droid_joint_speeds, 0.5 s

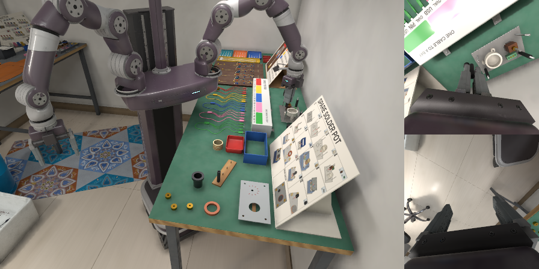R joints 60 13 38 96 0 33 -60, 238 -499 940, 0 0 -100, 0 100 0, 94. L joints 49 21 31 93 1 34 -41, 317 480 935, 1 0 -100, -15 99 0, 12. Torso joints 722. Base. Camera 1022 -396 1482, -70 40 -58, 50 87 0

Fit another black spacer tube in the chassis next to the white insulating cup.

[0.00, 0.00, 0.00, 0.00, 0.00, 0.00, 0.00, 0.00, 0.07, 0.11, 0.00, -0.09, 0.00, -0.03, -0.05, 0.90, 0.000, 0.000, 0.000, 0.000]
